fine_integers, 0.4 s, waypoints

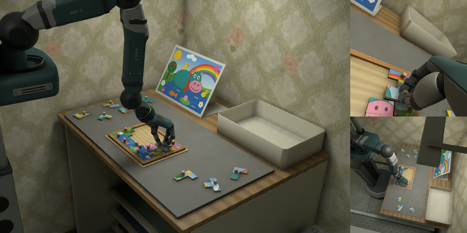R 501 -85 50, 3 5 -100, 95 -30 2, 4, tips 15 36 124, 21 55 126, 4 55 125. Camera -152 -1271 850, 46 77 -45, 86 -50 2
50120,-8476,5020,-25130,-18518,-845,368,1514,3631,12406,2129,5518,12601,412,5478,12516

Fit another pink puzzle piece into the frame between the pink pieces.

49971,-8640,4265,-25214,-18411,-845,0,1647,4181,12242,2134,5095,12426,425,5329,12446
